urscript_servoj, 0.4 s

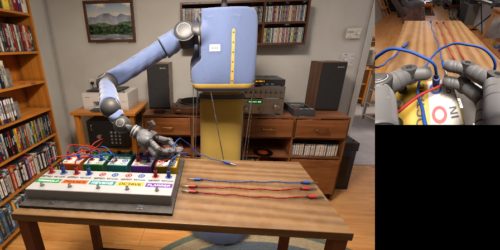R joints 29 58 -45 101 -47 25 126, 675 -216 106, 12 90 -42, 99 -14 -1, 18, tips 0 -21 159, 15 20 160, -15 20 160. Torso joints 820. Base. Camera 1542 -36 537, -94 -13 -33, -13 99 -1
servoj([0.5051, 1.0170, -0.7871, 1.7667, -0.8267, 0.4352, 2.1983])
rq_move(225)
set_thumb([0.000, -0.021, 0.159])
set_index([0.015, 0.020, 0.160])
set_middle([-0.015, 0.020, 0.160])
set_torso([0.820])
set_base([0.000, 0.000, 0.0000])

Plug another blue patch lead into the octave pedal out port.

servoj([0.5062, 1.0161, -0.7873, 1.7661, -0.8275, 0.4356, 2.1982])
rq_move(241)
set_thumb([0.000, -0.017, 0.159])
set_index([0.015, 0.015, 0.160])
set_middle([-0.015, 0.014, 0.160])
set_base([0.000, 0.000, 0.0005])
